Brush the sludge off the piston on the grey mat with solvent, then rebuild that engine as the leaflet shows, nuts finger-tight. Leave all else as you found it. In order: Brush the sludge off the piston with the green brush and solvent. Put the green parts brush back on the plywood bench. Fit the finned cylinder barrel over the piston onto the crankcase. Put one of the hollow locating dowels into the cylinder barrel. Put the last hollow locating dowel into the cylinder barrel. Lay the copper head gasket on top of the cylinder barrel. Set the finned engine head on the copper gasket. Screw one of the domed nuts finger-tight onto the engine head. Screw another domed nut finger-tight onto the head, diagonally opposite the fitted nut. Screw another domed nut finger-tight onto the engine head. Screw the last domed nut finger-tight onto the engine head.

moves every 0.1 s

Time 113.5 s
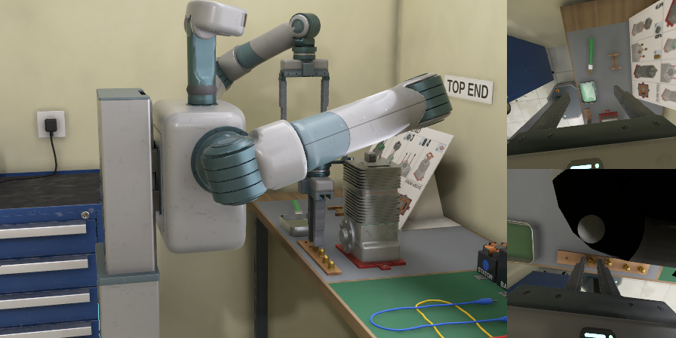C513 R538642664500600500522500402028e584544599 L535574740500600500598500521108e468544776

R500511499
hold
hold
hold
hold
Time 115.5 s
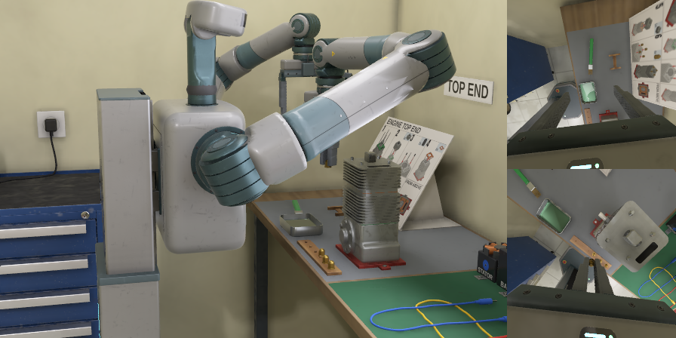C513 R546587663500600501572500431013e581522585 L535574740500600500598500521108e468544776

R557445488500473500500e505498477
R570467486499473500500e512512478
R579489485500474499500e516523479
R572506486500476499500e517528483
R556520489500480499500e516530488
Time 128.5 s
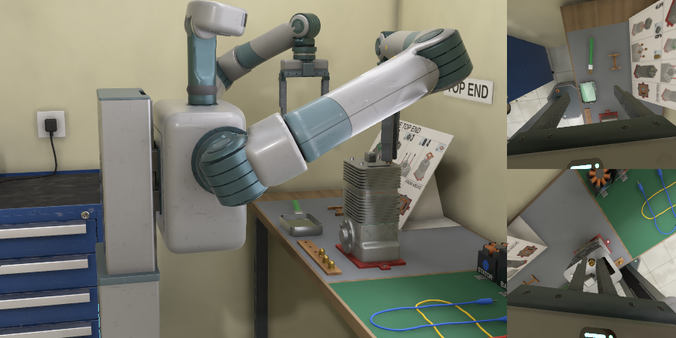C513 R580586657500600500455500410022e584522571 L535574740500600500598500521108e468544776

R499499499500429500500e510522504
R500500499500426499500
R499500499500424499500
R499499498500423499500e508522506
R499499498500423500500
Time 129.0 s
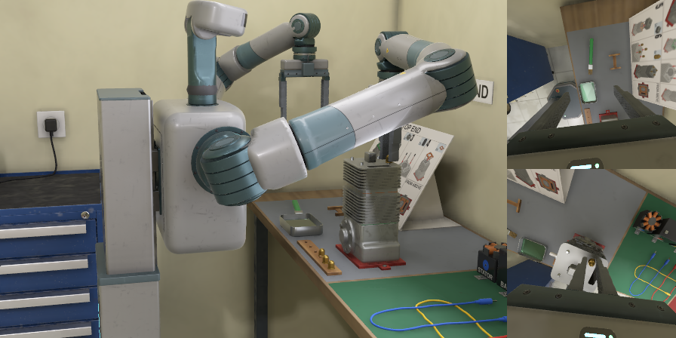C513 R580586657500600500556500417022e588531572 L535574740500600500598500521108e468544776

R499499498500438500500
R499499499500462500500
hold
R499499499
hold
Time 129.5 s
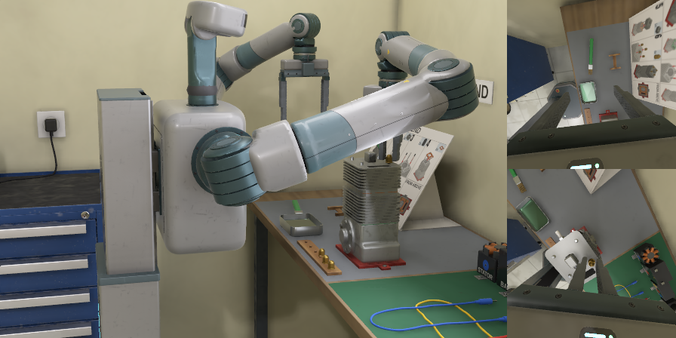C513 R580586657500600500586500449022e589535573 L535574740500600500598500521108e468544776

hold
R499500498500524500478
R499499498500548500500e495486499
R499499499500568500500
R499499499500575500500
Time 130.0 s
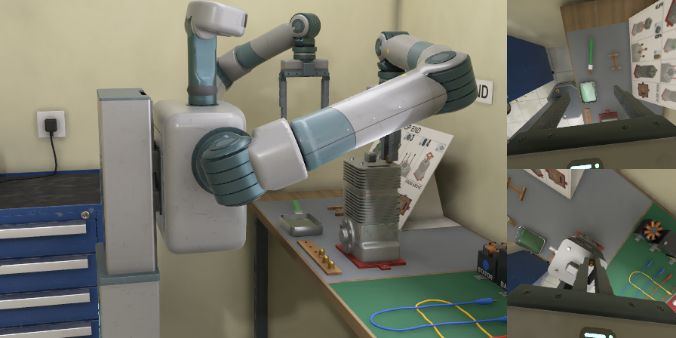C513 R580586657500600500550500413013e588532572 L535574740500600500598500521108e468544776

R499499499500577500500e491478498
R499499499500577500500
R499499499500577500500
R498499499500577500500e488476499
R498499499501577500500
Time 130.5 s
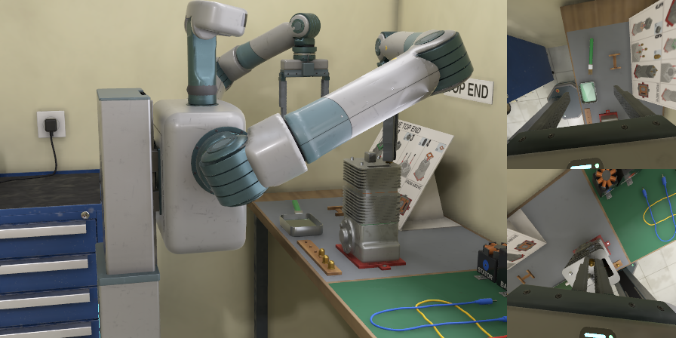C513 R581586656500600500446500416013e584522571 L535574740500600500598500521108e468544776

R498499499501577500500
R498499500501577500500e485475502
R499499500500578500500
R499499500500578500500
R499499500501577500500e481473505
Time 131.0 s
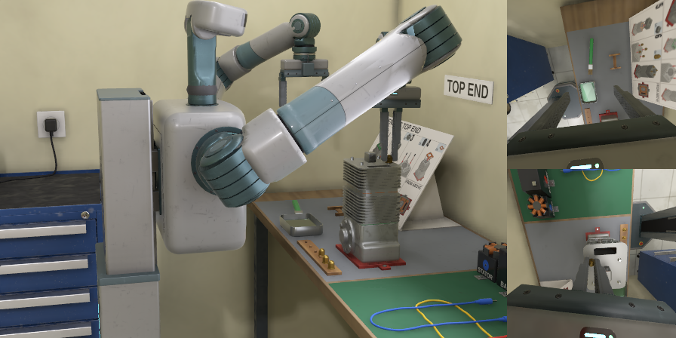C513 R580586656500600499401500510013e578512571 L535574740500600500598500521108e468544776

R499499500501577500500
R499499500501577500500
R499499500500577500500e475473510
R499499500500577500500
R499499500500577500500
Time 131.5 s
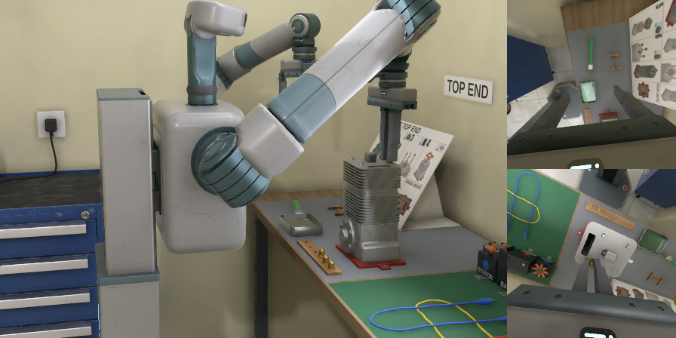C513 R580586656500600500464500593013e568500574 L535574740500600500598500521108e468544776

R499499500500577500500
R499499500500577500500e467474518
R499499500500577500500
R499499499500577500500
R499499499500573500500
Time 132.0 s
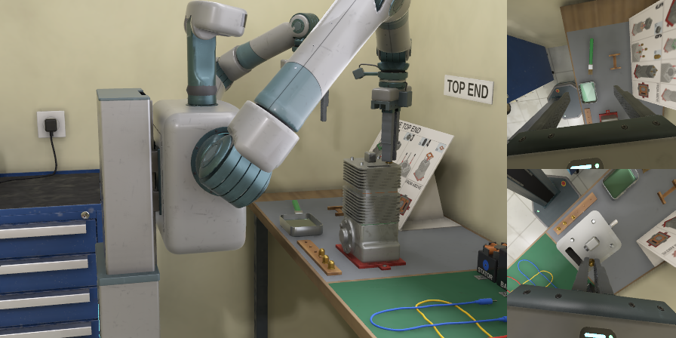C513 R580586656500600500558500582013e555489580 L535574740500600500598500521108e468544776

R499499499500553500500
hold
R499499499499511500500
hold
hold
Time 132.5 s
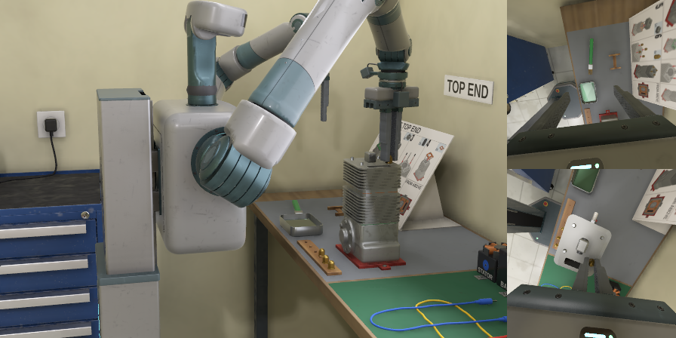C513 R580586657500600500589500546013e548486584 L535574740500600500598500521108e468544776

hold
R498499499500475500510e523512489
R499499499500451499509
R499499498500431500500
R501500498501425500500
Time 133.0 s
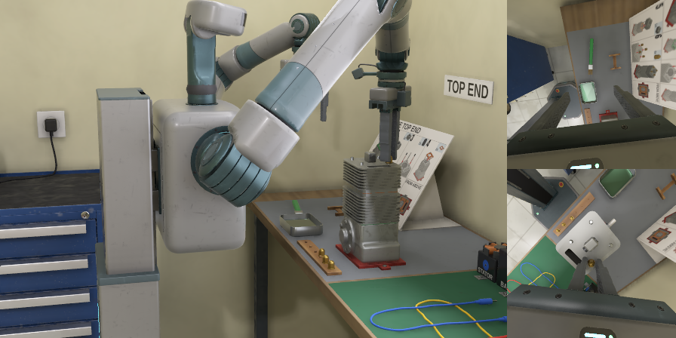C513 R580586657500600500553500585022e556490580 L535574740500600500598500521108e468544776

R500499498501424500500
R499499499501423500500
R499499499500423499500
R499499499500423499500e528530492
R500499499500423500500
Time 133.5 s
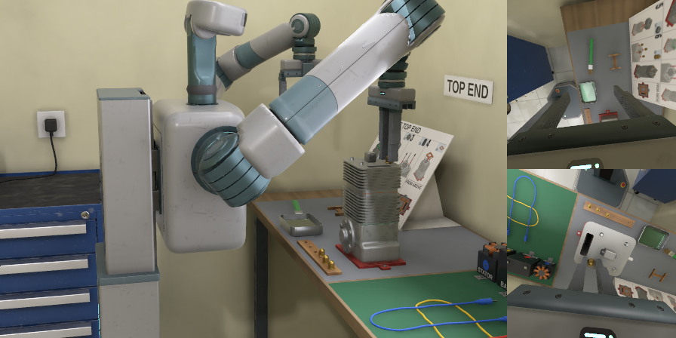C513 R580586657500600500459500591022e570502573 L535574740500600500598500521108e468544776

R500499498500423500500
R500500498500423500500e522530497
R499499498500423500500
R498499499500423500500
R498499499500424500500
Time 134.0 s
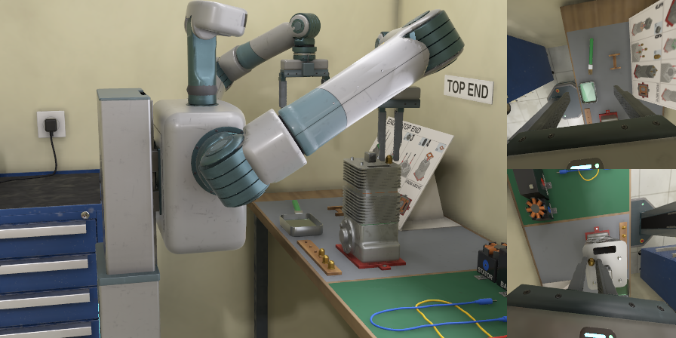C513 R580586657500600500400500494022e579513571 L535574740500600500598500521108e468544776

R499500499500428500500e515526501
R500500499500431500500e512521501
R500499499500432500500e508515502
R499499498500429500500
R499499498500426500500
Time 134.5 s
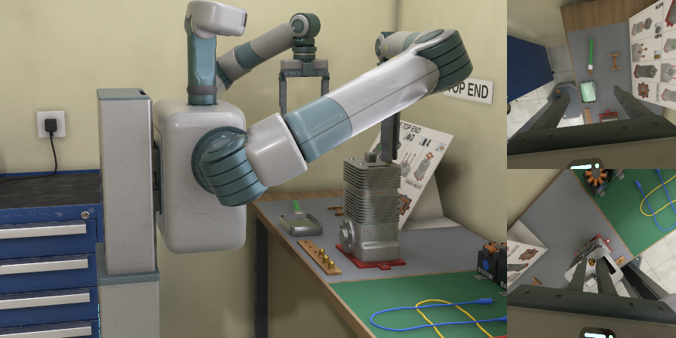C513 R580586657500600500452500412022e584522571 L535574740500600500598500521108e468544776

R499499498500423500500e510522504
R500500499500423500500
R499500499500423499500
R499500499500423499500
R499499499500423499500
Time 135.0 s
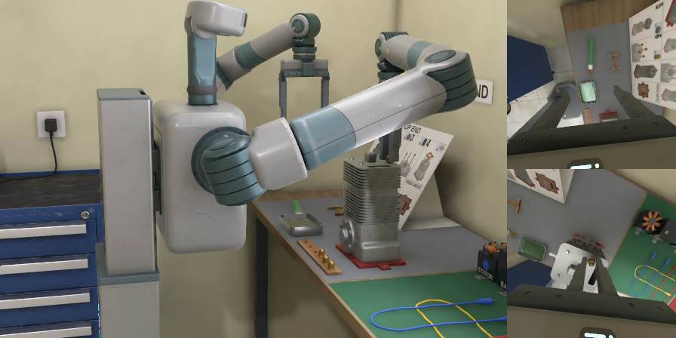C513 R580586657500600500556500417022e588531572 L535574740500600500598500521108e468544776

R499499499500438500500e505516507
R499499498500462500500
R499499498
R499499498500495500500
hold
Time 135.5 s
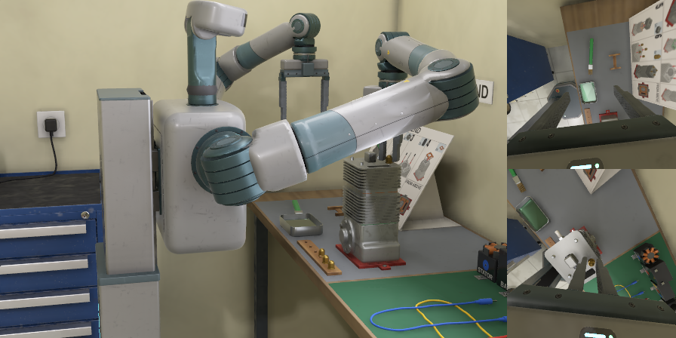C513 R580586657500600500586500450022e589535573 L535574740500600500598500521108e468544776

hold
hold
R499499499500525500478
R499499499500549500500
R499499499500569500500
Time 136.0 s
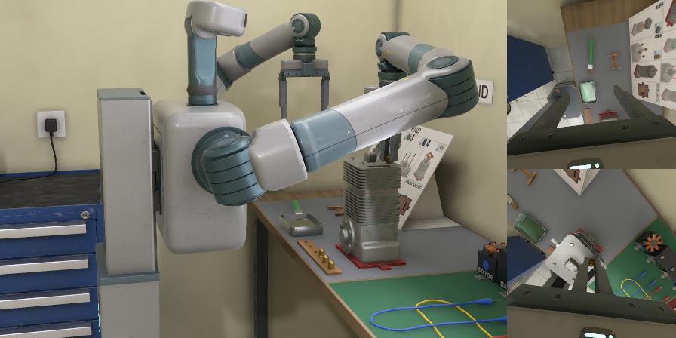C513 R580586657500600500567500426013e589534573 L535574740500600500598500521108e468544776

R499499499500575500500e492480498
R499499499500576500500
R498499499500577500500
R498499499500577500500e490477499
R498499499500577500500
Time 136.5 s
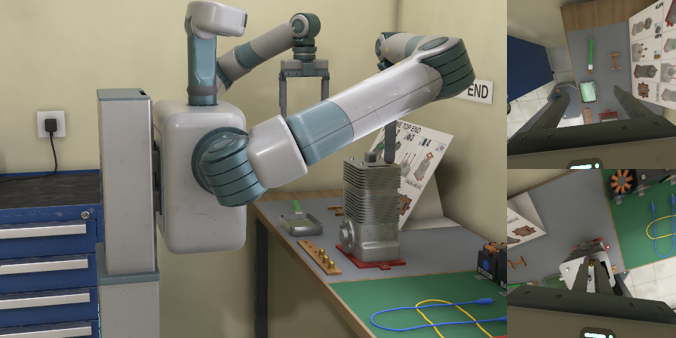C513 R581586656500600500476500403013e585525571 L535574740500600500598500521108e468544776

R498499499500577500500
R498499499500577500500e486475501
R498499500501577500500
R498499500501577500500
R499499500501577500500e482474504
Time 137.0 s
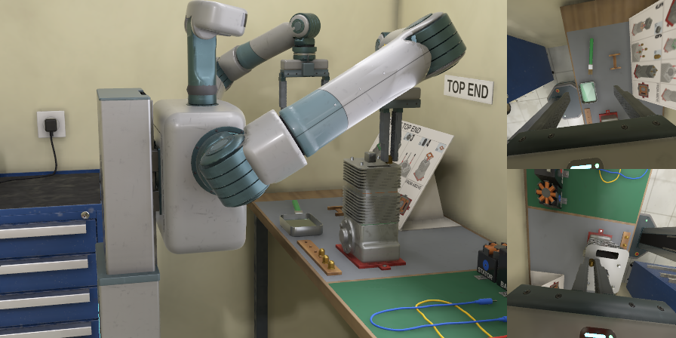C513 R580587656500600500401500488013e580515571 L535574740500600500598500521108e468544776

R499499500500577500500
R499499500500577500500
R499499500500577500500e478472508
R499499500500577500500
R499499500500578500500
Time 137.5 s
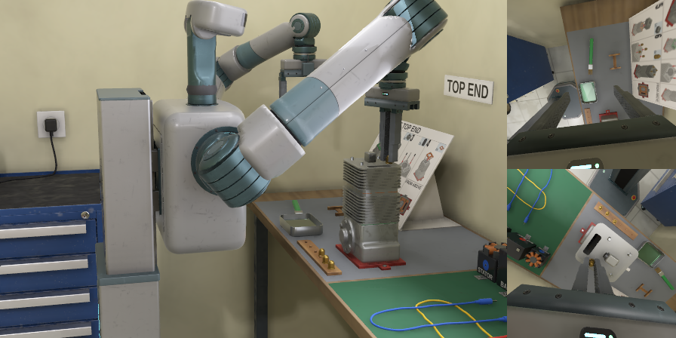C513 R580587656500600500435500576013e571503573 L535574740500600500598500521108e468544776

R499499500500578500500
R499499500500577500500e469473515
R499499500500577500500
R499499500500577499500
R499499499499577499500
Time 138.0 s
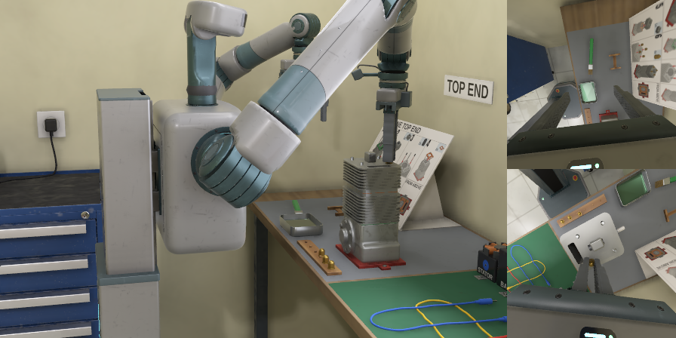C513 R580587656500600500549500587013e559492578 L535574740500600500598500521108e468544776

R499499499499573500500
R499499499500553500500
hold
hold
hold
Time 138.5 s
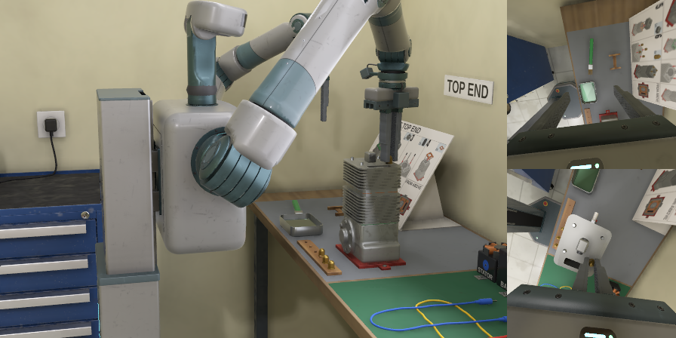C513 R580587657500600500588500547013e549486583 L535574740500600500598500521108e468544776

hold
R499499499500500500500
R499499499500499500510
R499499499500496500509
R499499499500483500500e518511492
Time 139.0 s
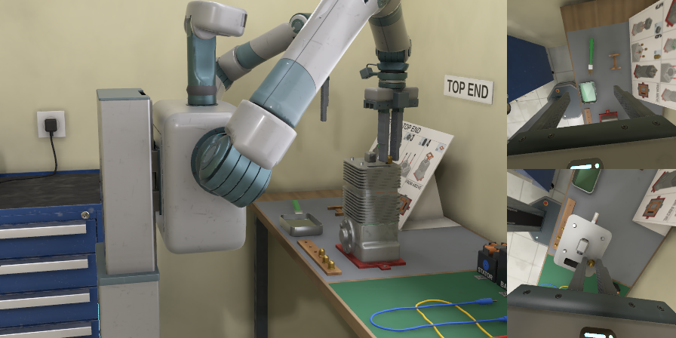C513 R580587657500600500587500549022e549486583 L535574740500600500598500521108e468544776

R499499498500463500500
R500499498500445500500
R500499498500432499500
R500499499500427499500
R499499499500424499500
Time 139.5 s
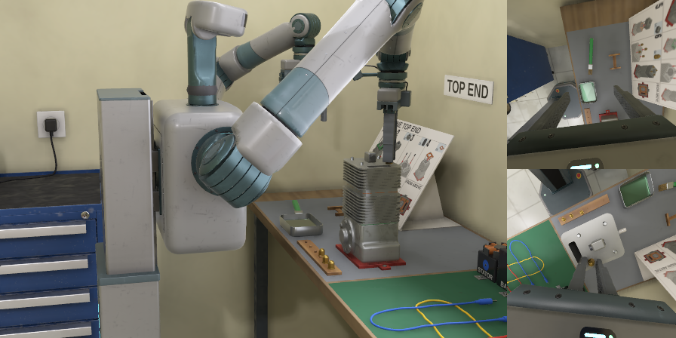C513 R580587657500600500523500597022e561494577 L535574740500600500598500521108e468544776

R499499499500423500500
R499499498500423500500
R500500498500423500500e528531492
R500500498500423500500
R499500499500423500500
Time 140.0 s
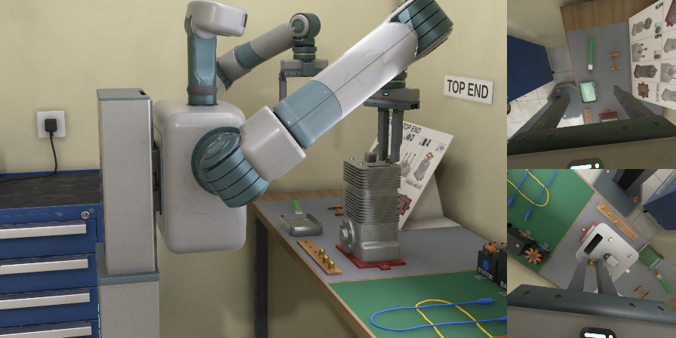C513 R580587657500600500424501565022e573506572 L535574740500600500598500521108e468544776

R499499499500423500500e521529498
R499499499500423500500
R499499499500423500500
R499500498500426500500
R499500498500429500500e514525502
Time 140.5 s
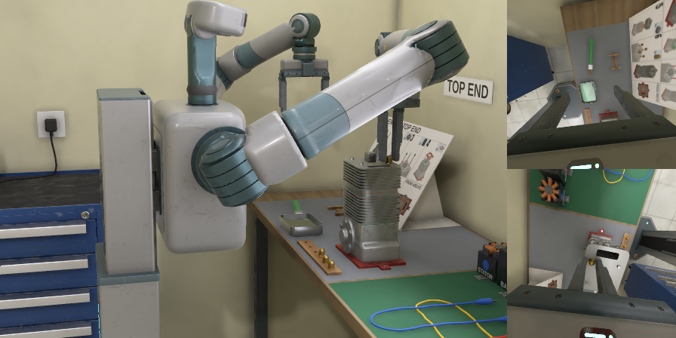C513 R580587657500600500407500463022e582518571 L535574740500600500598500521108e468544776

R499499498500432500500e509517502
R499499499500430500500
R499499499500427500500e508517504
R499499499500425500500
R500499499500424500500
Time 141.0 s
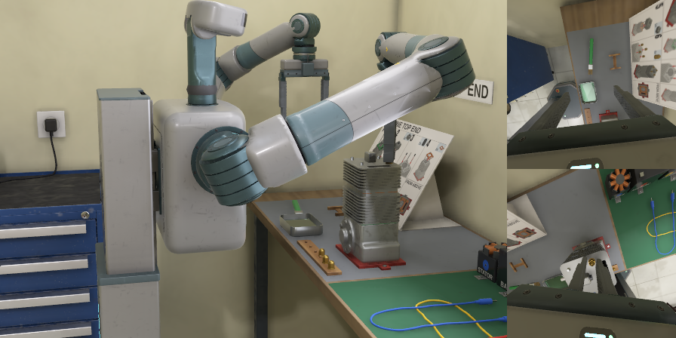C513 R580586657500600500483500401022e585525571 L535574740500600500598500521108e468544776

R499500498500423500500
R499500498500423499500e508522506
R499500498500423499500
R499499499500428499500
R499499499500449499500
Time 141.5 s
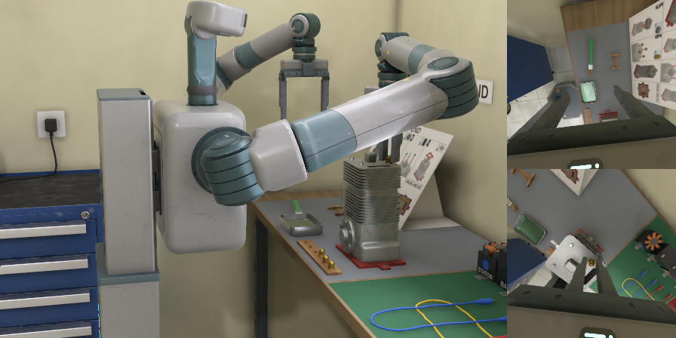C513 R580587657500600500578500438022e589534573 L535574740500600500598500521108e468544776

hold
R499499498500491500500
R499499498
hold
R499499499500500500478
